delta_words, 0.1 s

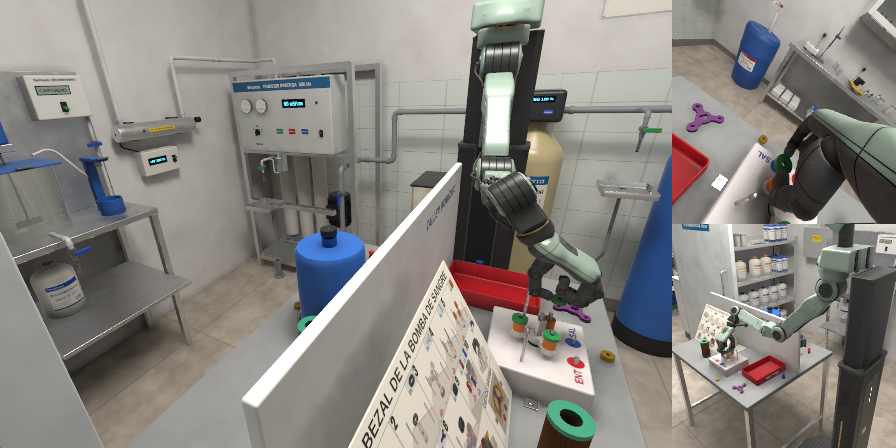R 443 439 571, 0 100 2, 88 1 -48, 12, tips 22 34 129, 24 77 130, 8 53 78, -13 51 69. Base. Camera 576, -2 38 92, 100 5 0

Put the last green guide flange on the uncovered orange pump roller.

R left 17 down 9 near 9 tipnear 1 cw 1 close 12t500503499i501496498m500500500r500500500 B500500500
